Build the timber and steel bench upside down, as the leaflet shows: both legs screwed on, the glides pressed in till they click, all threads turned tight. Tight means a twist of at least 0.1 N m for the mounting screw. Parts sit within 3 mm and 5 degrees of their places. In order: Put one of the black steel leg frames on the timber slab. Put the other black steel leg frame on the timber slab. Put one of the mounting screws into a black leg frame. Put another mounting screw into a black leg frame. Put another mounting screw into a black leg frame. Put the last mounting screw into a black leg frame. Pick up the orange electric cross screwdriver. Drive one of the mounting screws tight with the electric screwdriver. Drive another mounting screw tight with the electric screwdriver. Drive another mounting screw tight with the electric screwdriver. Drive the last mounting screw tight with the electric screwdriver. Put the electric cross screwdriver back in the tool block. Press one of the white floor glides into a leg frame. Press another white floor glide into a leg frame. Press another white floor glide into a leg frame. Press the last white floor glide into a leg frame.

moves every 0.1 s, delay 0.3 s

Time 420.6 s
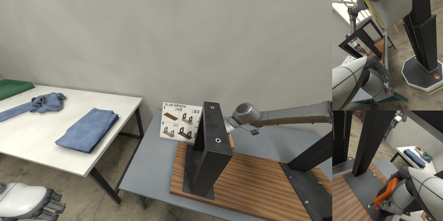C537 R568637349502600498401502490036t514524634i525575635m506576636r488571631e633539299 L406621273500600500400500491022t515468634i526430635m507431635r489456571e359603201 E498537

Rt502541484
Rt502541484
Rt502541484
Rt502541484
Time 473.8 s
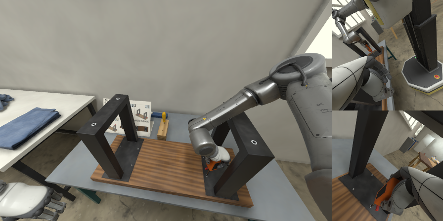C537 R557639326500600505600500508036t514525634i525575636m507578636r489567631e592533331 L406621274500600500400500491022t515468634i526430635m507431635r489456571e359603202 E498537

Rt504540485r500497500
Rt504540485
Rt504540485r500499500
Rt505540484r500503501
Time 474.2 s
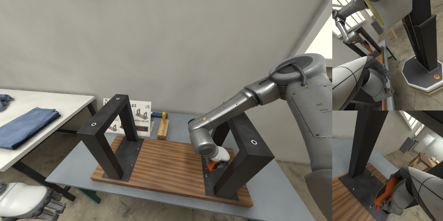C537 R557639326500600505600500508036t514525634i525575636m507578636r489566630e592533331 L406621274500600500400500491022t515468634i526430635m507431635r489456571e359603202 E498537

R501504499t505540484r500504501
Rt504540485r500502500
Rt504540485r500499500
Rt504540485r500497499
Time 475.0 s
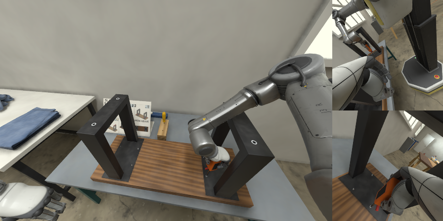C537 R557639326500600505600500508036t514525634i525575636m507578636r488566630e592534331 L406621274500600500400500491022t515468634i526430635m507431635r489456571e359603202 E498537

Rt505540485
Rt505540485
Rt505540485
Rt505540485
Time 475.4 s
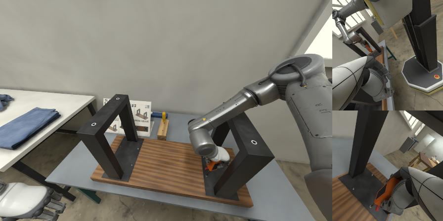C537 R557640326500600505600500508036t514525634i525575636m507578636r489567631e592534331 L406621274500600500400500491022t515468634i526430635m507431635r489456571e359603202 E498537

Rt505540485
Rt505540485
R502504499t505540485
Rt505540485
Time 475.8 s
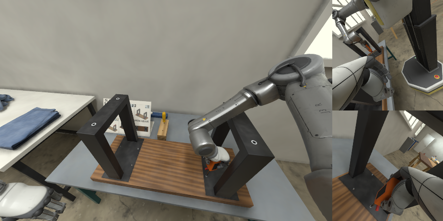C537 R557640326500600505600500508036t514525634i525575636m507578636r489567631e592534331 L406621274500600500400500491022t515468634i526430635m507431635r489456571e359603202 E498537

Rt505540485
Rt505540485
Rt505540485
Rt505540485
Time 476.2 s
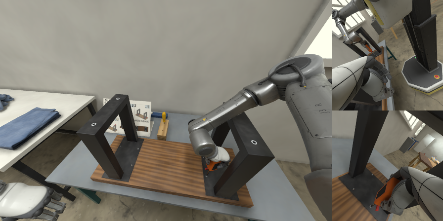C537 R558640326500600505600500508036t514525634i525575636m507578636r489567631e592534331 L406621274500600500400500491022t515468634i526430635m507431635r489456571e359603202 E498537

Rt505540485r500499499
R501504499t505540485
Rt505540485r500498499
Rt505540485r500496499
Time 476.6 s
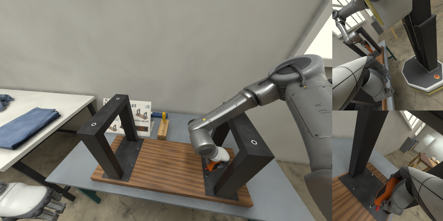C537 R558640326500600505600500508036t514525634i525575636m507578636r489567631e592534331 L406621274500600500400500491022t515468634i526430635m507431635r489456571e359603202 E498537

Rt505540485
Rt505540485r500498500
Rt505540485r500501500
Rt505540485
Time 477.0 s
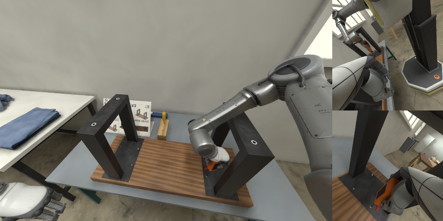C537 R558640326500600505600500508036t514525634i525575636m507578636r488566630e592534331 L406621274500600500400500491022t515468634i526430635m507431635r489456571e359603202 E498537

R501504499t505540485
Rt505540485r500497499
Rt505540485
Rt505540485
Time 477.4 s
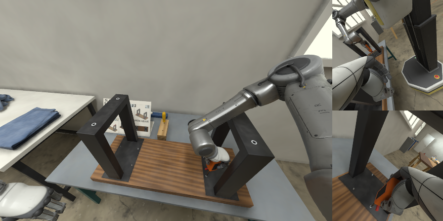C537 R557640326500600505600500508036t514525634i525575636m507578636r488567630e592534331 L406621274500600500400500491022t515468634i526430635m507431635r489456571e359603202 E498537

Rt505540485r501499500
Rt505540485r501500500
Rt505540485
R501503499t505540485
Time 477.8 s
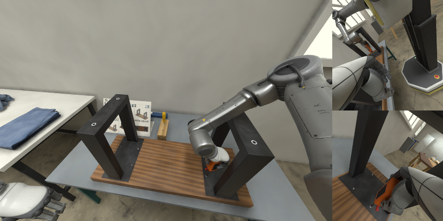C537 R557640326500600505600500508036t514525634i525575636m507578636r488566630e592535331 L406621274500600500400500491022t515468634i526430635m507431635r489456571e359603202 E498537

Rt505540485
R501504499t505540485r500498499
Rt505540485
Rt505540485
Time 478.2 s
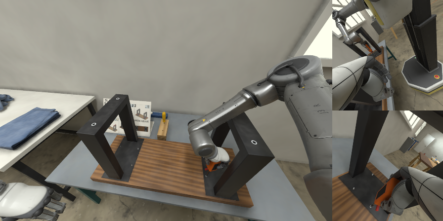C537 R557641326500600505600500508036t514525634i526575636m507578636r489566630e592535331 L406621274500600500400500491022t515468634i526430635m507431635r489456571e359603202 E498537

Rt505540485
Rt505540485r500498500
Rt505540485
Rt505540485r500500501
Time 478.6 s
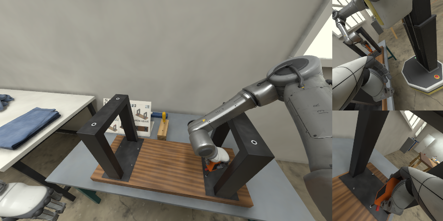C537 R557641326500600505600500509036t514525634i526575636m507579636r489566630e591535332 L406621274500600500400500491022t515468634i526430635m507431635r489456571e359603202 E498537

Rt505540485r500503501
Rt505540485r500504501
Rt506540485
R502502499t506540485r500500499
R502498499t506540485r500497499
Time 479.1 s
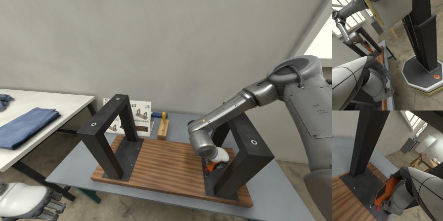C537 R557641326500600505600500510036t514525634i526575636m508579636r489566631e591535332 L406621274500600500400500491022t515468634i526430635m507431635r489456571e359603202 E498537

R501493499t506540484r500496499
R500486499t506540484m498483494
R495479501t506540484r500500501
R484474505501503500500t504540485r500502501
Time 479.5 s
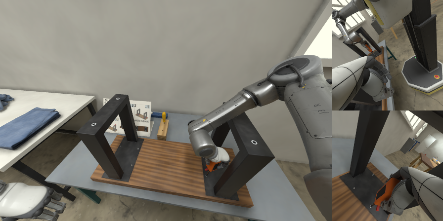C537 R557640325500600505600500510036t514524634i526575636m508579636r489567630e592534331 L406621274500600500400500491022t515468634i526430635m507431635r489456571e359603201 E498537

R476474513500505500500t504540484r500504501
R478487530500508500500t504540484
R485494547500512500500t504540484m500484494r500502500
R491497554500514501500t504540484r500497499
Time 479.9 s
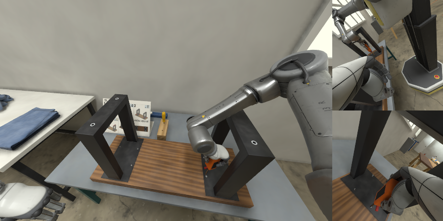C537 R553633327500600505600500507036t514525634i525575636m506579637r488565631e588529331 L406621273500600500400500491022t515468634i526430635m507431635r489456571e359603201 E498537

R495496554500514501500t504540485r500495498e489507505
R497495553501513501500t504540485e486507506
R499494553501512500500t504540484r501500500
R504493554501512500500t504540484r500501501
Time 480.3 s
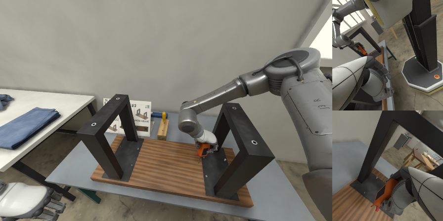C537 R547631347501600504599500489036t514525634i525575636m507579636r488567631e585531333 L406621274500600500400500491022t515468634i526430635m507431635r489456571e359603201 E498537

R510493553502512500500t504540484
R517493552502511500500t504540484r500501500
R524493549502510500500t504540484r500502501
R531492544502510500500t504540484
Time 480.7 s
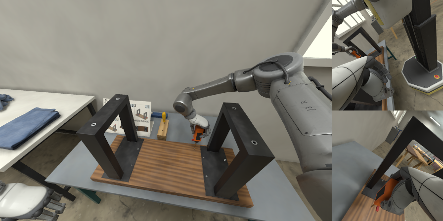C537 R547628370502600503596499471036t514525634i525575636m507579636r489566630e579535335 L406621273500600500400500491022t515468634i526430635m507431635r489456571e359603201 E498537

R538491537502510500500t504540484r500501500
R546492528501509500500t504540485r500501500
R552493520501509499500t504540485
R556493510502510499500t504540485r500498499
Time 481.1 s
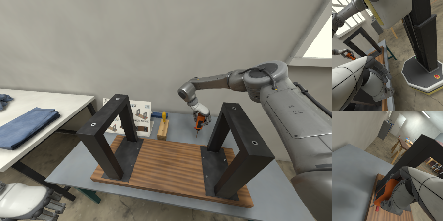C537 R557625391502600503590499456036t514525634i525575636m507579636r488567631e577541337 L406621273500600500400500491022t515468634i526430635m507431635r489456571e359603200 E498537

R557494501502512499500t504540485
R557494492501513499500t504540485
R553495485500515500500t504540485r500498500
R548496480500517500500t504540485
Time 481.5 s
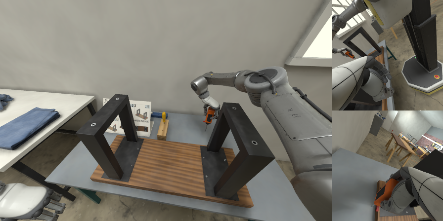C537 R578623398503600503582500443036t514525634i525575636m507579636r488566630e584544335 L406621273500600500400500491022t515468634i526430635m507431635r489456571e359603200 E498537

R542497477500518499500t504540485r500499500
R535498476500519499500t504540485r500503501
R528499476500519500500t504540485
R521500477500519500500t504540485r501501500
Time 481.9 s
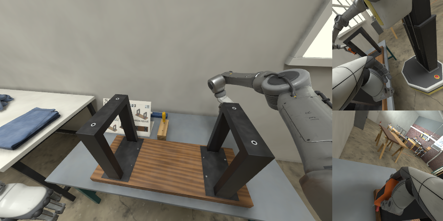C537 R600622392504600503566500425036t514525634i525575636m507579636r488565630e597544330 L406621273500600500400500491022t515468634i526430635m507431635r489456571e359603200 E498537

R517500477500519500500t504540485r501499499
R514500479500519500500t504540485m499484495r500497499
R511499480500519500500t504540485r500497499
R508500480499519500500t504540485r500496499e511503493
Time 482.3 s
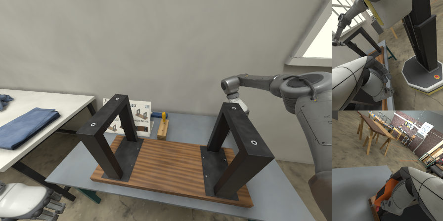C537 R611622382505600502543500410036t514525634i525575636m507579636r489567631e606544325 L406621273500600500400500491022t515468634i526430635m507431635r489456571e359603201 E498537

R505501481499519500500t504540485r500499500e511502491
R503500482500519501500t504540485e513503491
R503500483500519501500t504540485r500501500
R501501484500519500500t504540485
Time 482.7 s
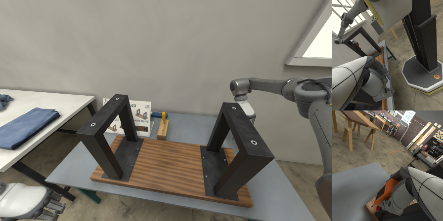C537 R615623374506600500515499401036t514525634i525575636m506579636r489566630e613545320 L406621273500600500400500491022t515468634i526430635m507431635r489456571e358603201 E498537

R500501484500519500500t504540485
R498501485500519501500t504540485r500498499
R498501486500519501500t504540485r500497499
R497501486500519500500t504540485
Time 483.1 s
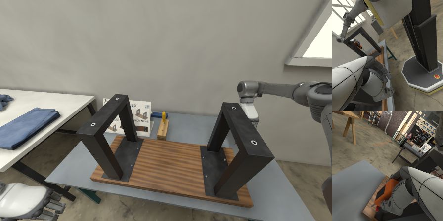C537 R616624368506600499487500401036t514525634i525575636m506579637r488567630e619546315 L406621273500600500400500491022t515468634i526430635m507431635r489456571e358603201 E498537

R496501487500519500500t504540485
R496501487500519501500t504540485r501500500
R495501488500519501500t503540485
R495501488500519501500t503540485
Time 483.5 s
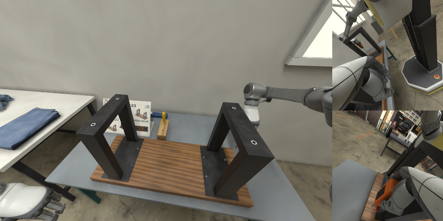C537 R615625362506600497459500409036t514525634i525575636m506579637r488565630e625547309 L406621273500600500400500491022t515468634i526430635m507431635r489456571e358603201 E498537

R494501488501519500500t503540485r500499500
R494501489501518500500t503540485
R493501489500518501500t503540485e510496486
R492501490500519501500t503540485r500501500
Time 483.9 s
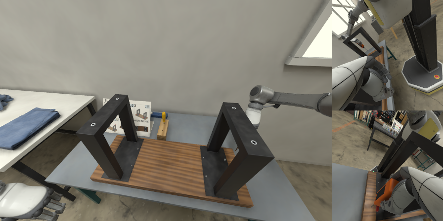C537 R613626357505600496435500424036t514525634i525575636m506579637r489566630e631547302 L406621273500600500400500491022t515468634i526430635m507431635r489456571e358603201 E498537

R492501490501519501500t503540485
R493501490501519501500t503540485
R492501490500519500500t503540485r500498499
R490502490500519500500t503540485
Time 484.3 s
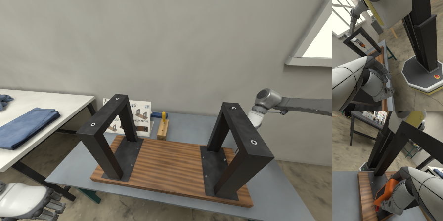C537 R609628353503600495417500444036t514525634i525575636m506579637r489566630e636545295 L406621273500600500400500491022t515468634i526430635m507431635r489456571e358603201 E498537

R487503491501518501500t503540485r500497499
R483503493501516501500t503540485
R479504496501512500500t503540485r500499500
R480503499501507500500t503540485
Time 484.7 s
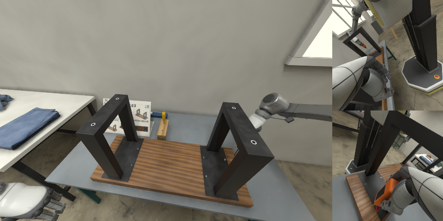C537 R606629349502600494405500470036t514525634i525575636m506579637r489566630e640543287 L406621274500600500400500491022t515468634i526430635m507431635r489456571e358603201 E498537

R484502500t503540485
R491500500t503540485r501500500
Rt503540485
R500498499t503540485
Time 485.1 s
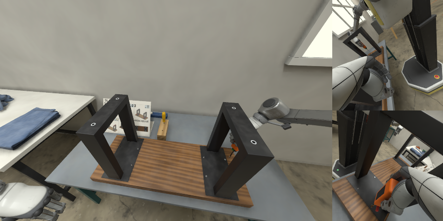C537 R598631348501600494401501485036t514525634i525575636m506579637r488565630e641543286 L406621274500600500400500491022t515468634i526430635m507431635r489456571e358603201 E498537

Rt503540485r500499500
Rt503540485
Rt503540485
R499498499t503540485r500501500
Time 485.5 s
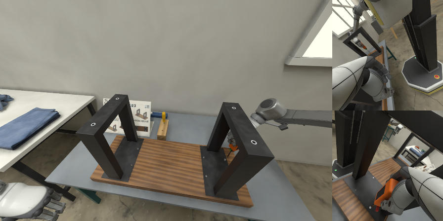C537 R596632348501600495401500485036t514525634i525575636m506579637r489566630e641544286 L406621274500600500400500491022t515468634i526430635m507431635r489456571e358603201 E498537

R498498499t503540485
Rt503540485
Rt503540485r500498499
Rt503540485
Rt503540485
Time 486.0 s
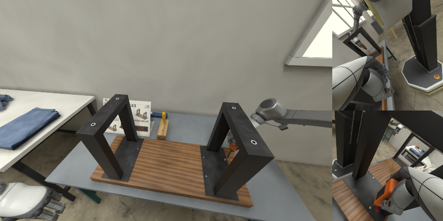C537 R596632348501600495401500485036t514525634i525575636m506579637r489566630e641544286 L406621274500600500400500491022t515468634i526430635m507431635r489456571e358603201 E498537

R499500500499501500500t503540485
R498504501t503540485
R498507501499500499500t503540485
R498507501t503540485
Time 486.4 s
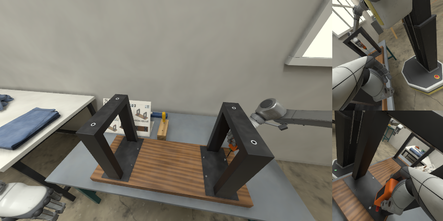C537 R596632348501600494401500485036t514525634i525575636m506579637r489566630e641544287 L406621274500600500400500491022t515468634i526430635m507431635r489456571e358603201 E498537

R499506500t503540485
R499504499t503540485
R500501499t503540485
Rt503540485
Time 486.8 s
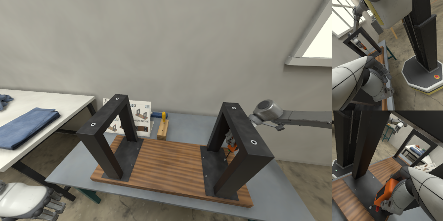C537 R595635349502600493401501485036t514525634i525575636m506579637r489566630e640546289 L406621274500600500400500491022t515468634i526430635m507431635r489456571e358603201 E498537

R500498499t503540485
Rt503540485
Rt502540485
R500500499t502540485
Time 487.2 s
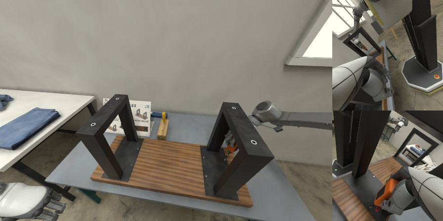C537 R595636349502600493401501485036t514525634i525575636m506579637r489566630e640546289 L406621274500600500400500491022t515468634i526430635m507431635r489456571e358603201 E498537

R500503498t502540485
R500506498t502540485
R500507499t502540484
R501508499t502540484
R501507499t502540484
R501506499t502540485
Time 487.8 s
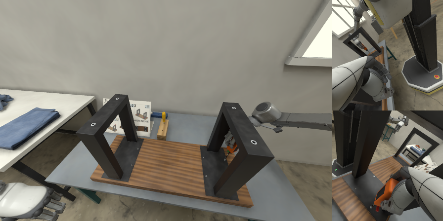C537 R595638349502600493401501485036t514525634i525575636m506579636r489565630e640547290 L406621274500600500400500491022t515468634i526430635m507431635r489456571e359603202 E498537

Rt502540484m500485495
R501505498t502540484
Rt502540484
Rt502540485
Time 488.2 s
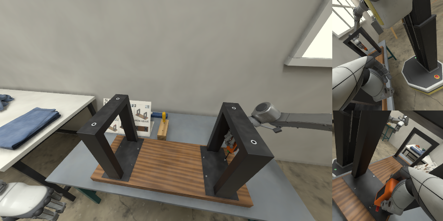C537 R596638350502600493401501485036t514525634i525575636m506579636r489565630e640547290 L406621274500600500400500491022t515468634i526430635m507431635r489456571e359603202 E498537

Rt502540485
Rt502540485
Rt502540484
Rt502540484r500499500
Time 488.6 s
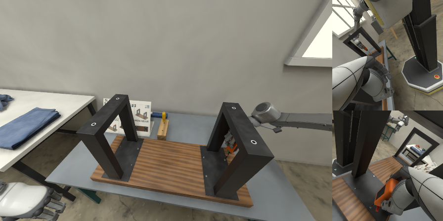C537 R595638350502600493401501485036t514525634i525575636m507579636r489565630e640547290 L406621274500600500400500491022t515468634i526430635m507431635r489456571e359603202 E498537

Rt502540485
R501505498t502540485
Rt502540485
Rt502540484r500500501
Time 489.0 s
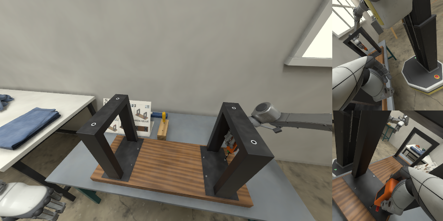C537 R595638350502600493401501485036t514525634i525575636m507579636r489565630e640547290 L406621274500600500400500491022t515468634i526430635m507431635r489456571e359603202 E498537

Rt502540484
Rt502540485r500501501
Rt502540485r500504501
Rt502540485
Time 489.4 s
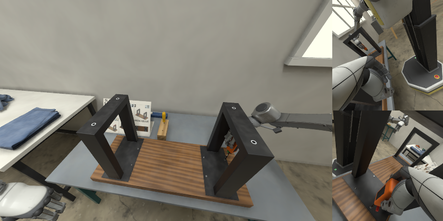C537 R596638350502600493401501485036t514525634i525575636m507579636r488565630e640547290 L406621274500600500400500491022t515468634i526430635m507431635r489456571e359603202 E498537

R501505498t502540485r500502500
Rt502540485r500497499
Rt502540485r500495498
Rt502540485
